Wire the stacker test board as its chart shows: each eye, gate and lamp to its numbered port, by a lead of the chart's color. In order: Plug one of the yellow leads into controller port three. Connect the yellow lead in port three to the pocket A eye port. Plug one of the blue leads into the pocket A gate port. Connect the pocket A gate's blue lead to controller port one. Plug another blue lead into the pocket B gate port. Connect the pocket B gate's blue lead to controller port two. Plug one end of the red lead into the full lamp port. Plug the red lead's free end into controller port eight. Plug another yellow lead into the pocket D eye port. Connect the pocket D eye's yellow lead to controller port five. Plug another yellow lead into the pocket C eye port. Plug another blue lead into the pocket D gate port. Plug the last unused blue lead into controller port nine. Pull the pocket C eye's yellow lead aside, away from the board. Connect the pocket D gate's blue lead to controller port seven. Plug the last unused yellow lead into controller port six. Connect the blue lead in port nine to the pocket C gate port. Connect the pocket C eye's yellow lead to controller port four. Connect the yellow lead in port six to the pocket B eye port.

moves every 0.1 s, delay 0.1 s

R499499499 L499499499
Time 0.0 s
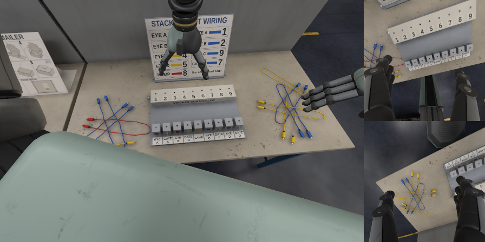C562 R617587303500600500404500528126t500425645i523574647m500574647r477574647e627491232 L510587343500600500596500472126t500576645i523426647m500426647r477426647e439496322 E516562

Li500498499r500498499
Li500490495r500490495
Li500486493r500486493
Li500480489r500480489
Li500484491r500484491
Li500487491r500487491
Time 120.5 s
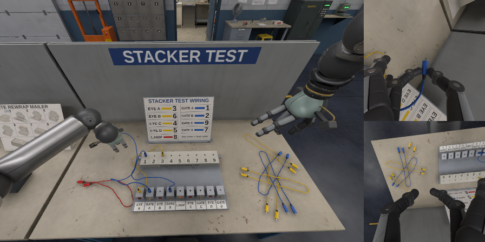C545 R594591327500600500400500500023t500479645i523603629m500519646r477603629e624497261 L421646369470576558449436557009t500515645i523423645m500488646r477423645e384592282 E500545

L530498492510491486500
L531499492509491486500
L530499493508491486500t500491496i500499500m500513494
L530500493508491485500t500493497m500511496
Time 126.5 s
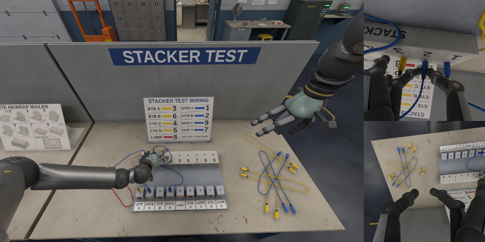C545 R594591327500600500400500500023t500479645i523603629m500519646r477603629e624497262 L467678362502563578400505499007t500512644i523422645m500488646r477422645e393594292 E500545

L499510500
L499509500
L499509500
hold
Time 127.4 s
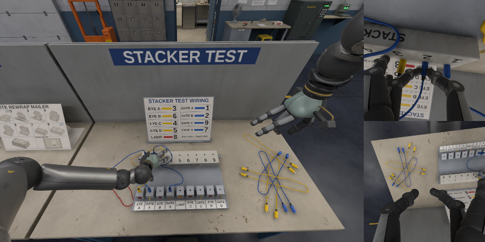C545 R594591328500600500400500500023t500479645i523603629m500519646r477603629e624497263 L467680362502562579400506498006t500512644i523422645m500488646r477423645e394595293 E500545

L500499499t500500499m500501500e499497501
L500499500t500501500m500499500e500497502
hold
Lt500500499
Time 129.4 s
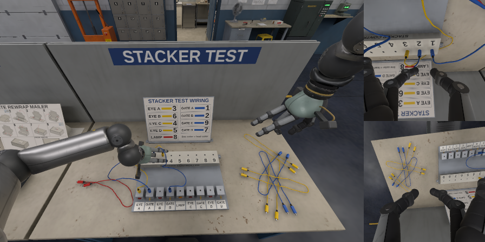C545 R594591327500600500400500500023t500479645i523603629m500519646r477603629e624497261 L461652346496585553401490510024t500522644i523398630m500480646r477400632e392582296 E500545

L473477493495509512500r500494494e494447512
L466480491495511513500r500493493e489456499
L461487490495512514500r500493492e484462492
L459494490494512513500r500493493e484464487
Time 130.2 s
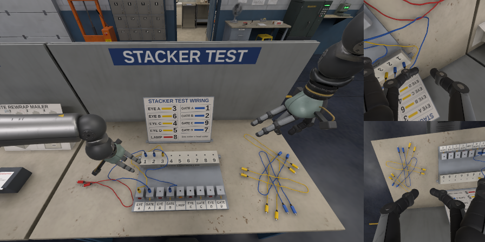C545 R594591327500600500400500500023t500479645i523603629m500519646r477603629e624497261 L431643340480587544419459543024t500521644i523398630m500480646r477397629e382551292 E500545

L459499490492512512500r500501500
L459500490493512512500r500501501
L459500490492512512500
L459499490492512512500
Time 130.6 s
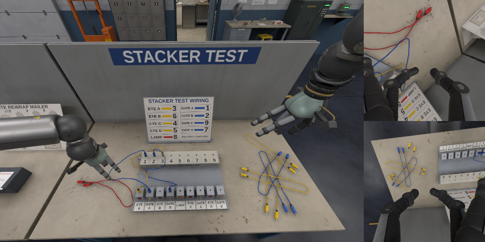C545 R594591327500600500400500500023t500479645i523603629m500519646r477603629e625497261 L410644336470588538440452564024t500522644i523398630m500480646r477397629e373549279 E500545

L459499490491512512500
L459499491491512511500
L459499490491512511500
L458500490490512511500
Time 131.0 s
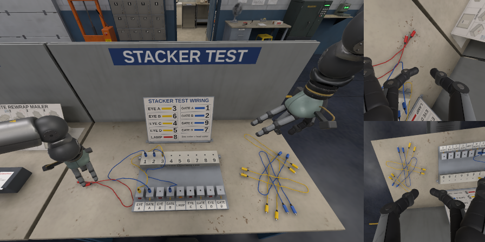C545 R594591327500600500400500500023t500479645i523603629m500519646r477603629e624497261 L391643332462587532461453579024t500522644i523398630m500480646r477398629e367551267 E500545

L460502490490512510500
L462506491490512510500
L469517492490512510500
L478528494489512510500
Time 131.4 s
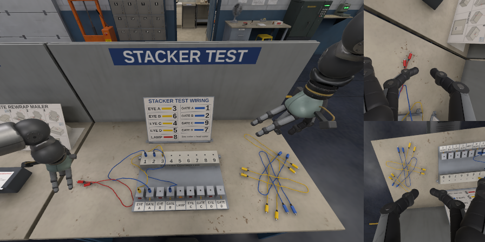C545 R594591327500600500400500500023t500479645i523603629m500519646r477603629e625497262 L376646329455585527480461590024t500522644i523398630m500480646r477398629e364553261 E500545

L489537497488512510500
L497541499488512509500e512513533
L501542500488512509500e515520534
L501541499489511509500
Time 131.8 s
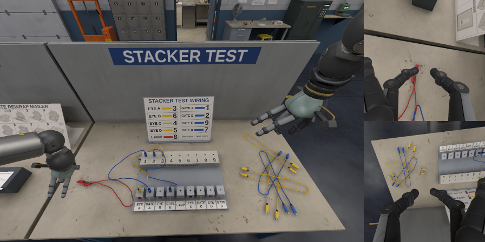C545 R594591327500600500400500500023t500479645i523603629m500519646r477603629e624497261 L372665328447582520504479598024t500522644i523398630m500480646r477398629e369559272 E500545

L501540499489510508500
L501538499489509506500e518526525
L501531498492507504500
L500523498496504502500
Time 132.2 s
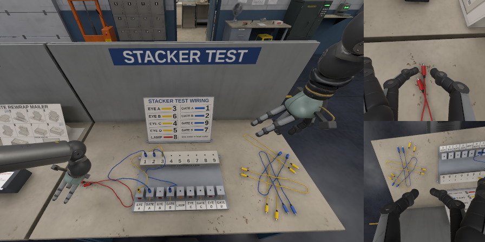C545 R594591327500600500400500500023t500479645i523603629m500519646r477603629e624497261 L372682328441579514518496598024t500522644i523398630m500480646r477398629e376569283 E500545

L500511499
L501502499
hold
hold
hold
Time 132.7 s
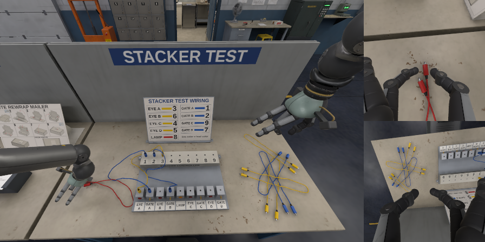C545 R594591327500600500400500500023t500479645i523603629m500519646r477603629e625497261 L372685328441579514520497598024t500522644i523398630m500480646r477398629e378571285 E500545

L500503501500496501500
L501508502500493501500
L502511503500491500500
L502512503500490500500
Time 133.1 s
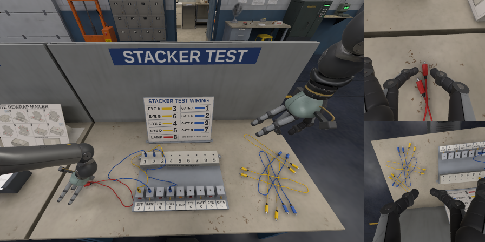C545 R594591327500600500400500500023t500479645i523603629m500519646r477603629e625497261 L372688329439579510513497599024t500522644i523398630m500480646r477398629e380573287 E500545

L502513502500492500500
L501512501500495500500
L500512499
L500511499
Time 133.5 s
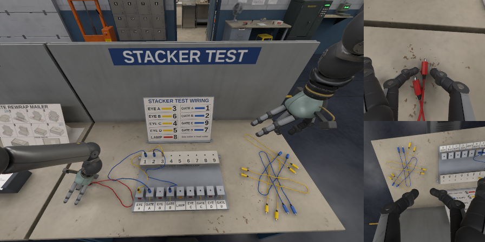C545 R594591327500600500400500500023t500479645i523603629m500519646r477603629e624497261 L373694329439579503502498600024t500522644i523398630m500480646r477398629e386579292 E500545

L500507499
Lm500501500
L500503499t500495499i500502502m500509498r500502502
Lt500489497i500506505m500517494r500505505
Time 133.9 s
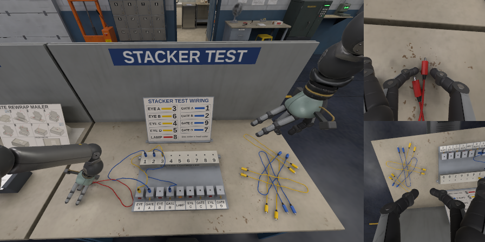C545 R594591327500600500400500500023t500479645i523603629m500519646r477603629e624497262 L372695330438579503502497600022t500521644i523398630m500481646r477397629e386580293 E500545

Lt500485495m500522491r500506505
Lt500502501i500498498m500493502r500499499
Lt500504502m500488504
Lt500505502m500486505r500500499
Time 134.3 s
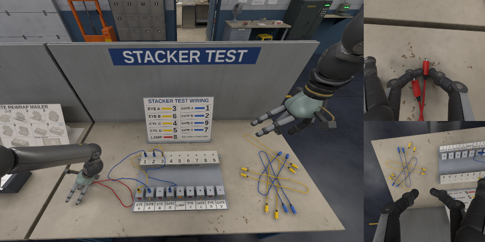C545 R594591327500600500400500500023t500479645i523603629m500519646r477603629e624497261 L372695330439579504502497600015t500518643i523400631m500485645r477397629e386580292 E500545

Lt500506502m500493502
Lt500502502m500498502
Lt500498501m500502501r500500501
Lt500497501m500503501
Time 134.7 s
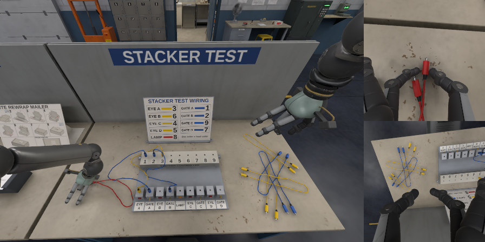C545 R594591327500600500400500500023t500479645i523603629m500519646r477603629e624497262 L372695330439579504503497600018t500519644i523398629m500483646r477397628e386580292 E500545

Lt500496501m500504501
Lt500496500
Lt500495500m500505500
Lt500494500m500506500
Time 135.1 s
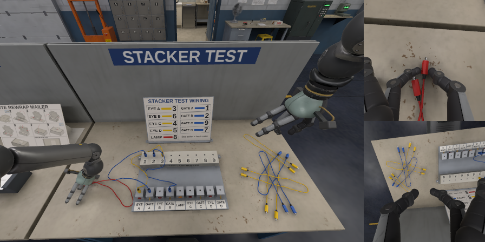C545 R594591327500600500400500500023t500479645i523603629m500519646r477603629e624497262 L372695330438579504503497600014t500517645i523398629m500485647r477397629e386580292 E500545

hold
Lt500496498m500505498
Lt500490495i500504504m500515493r500503503
Lt500484492i500506505m500524488r500506505
Lt500483492m500524487
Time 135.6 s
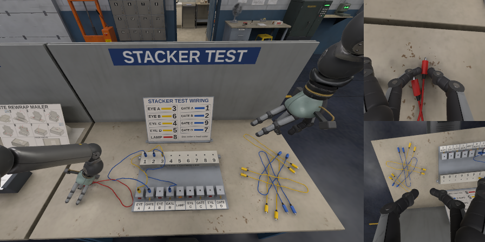C545 R594591327500600500400500500023t500479645i523603629m500519646r477603629e624497262 L372695330438579504502497600010t500515645i523398629m500488647r477397629e386580292 E500545

Li500506505r500507506
Li500506505
Li500507505m500523488
Lr500507506
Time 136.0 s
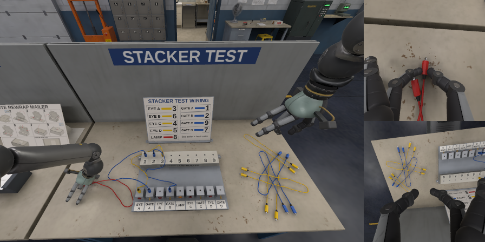C545 R594591327500600500400500500023t500479645i523603629m500519646r477603629e624497261 L372695330439579504502497600008t500514644i523405635m500489646r477399630e386580292 E500545

hold
L500501497i500505503r500508506
L503491497501500499500i500506503r500509507
L507478498503500497500
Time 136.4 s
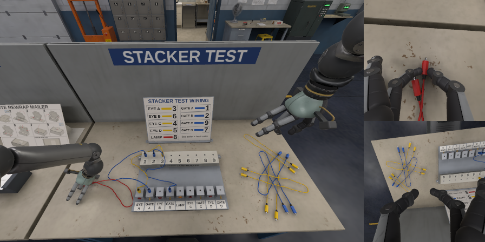C545 R594591327500600500400500500023t500479645i523603629m500519646r477603629e624497261 L373695330439579503502498600008t500514644i523411640m500489646r477401632e386580292 E500545

L518468496505499492500t500486494i500505503m500520491r500507505
L530463494507498488500t500491497i500505503m500512495r500507504
L539464492507498485500t500492497i500505502m500511496r500506504
L544468493507498484500t500490496i500502501m500514494r500505503
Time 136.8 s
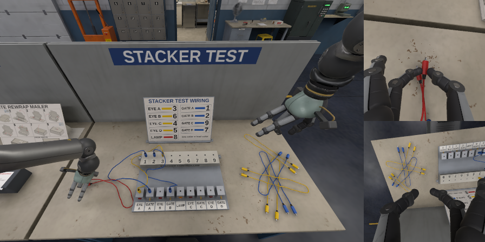C545 R594591327500600500400500500023t500479645i523603629m500519646r477603629e625497261 L381683328448585508500491600008t500514644i523418643m500489646r477411639e379571285 E500545

L545471493506498485500t500488495i500501500m500517492r500505503e487484485
L545471494506497484500t500486494i500502500m500519491r500503501e490485486
L544472494505497484500t500485493i500502500m500522489r500502501
L544472493505497484500t500483493m500524488r500502501
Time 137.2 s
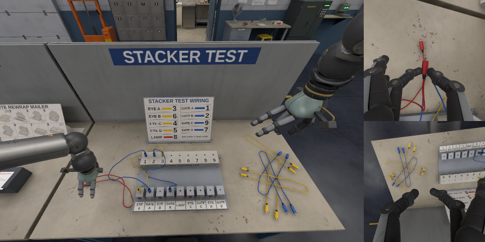C545 R594591327500600500400500500023t500479645i523603629m500519646r477603629e624497261 L400670326469594516494482598008t500514645i523421645m500488646r477417643e372564278 E500545

L545472492505497483500t500484493r500503501
L544474492505498483500
L546478493504498483500
L550483493504497483500t500487494i500500501m500521490r500503501
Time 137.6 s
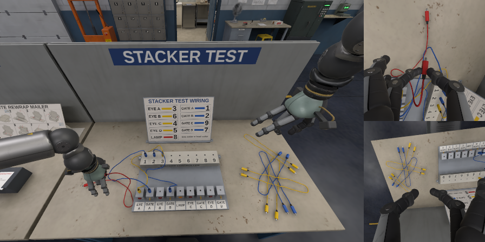C545 R594591327500600500400500500023t500479645i523603629m500519646r477603629e624497261 L420658323491597522485477596008t500514644i523422645m500488646r477420644e368561271 E500545

L550491492503497484500t500485493m500523488
L551496492503498483500t500484493m500524487e502503502
L551499492503498483500i500501500e503505504
L552499492503497483500e503509505
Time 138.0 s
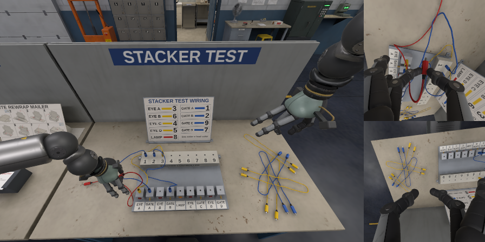C545 R594591327500600500400500500023t500479645i523603629m500519646r477603629e624497261 L442654320514595527475477594008t500514644i523422645m500488646r477422645e368562270 E500545

L551500491502497483500e503512506
L551500491502498482500e504512506
L551501492502498482500
L552500492502498482500
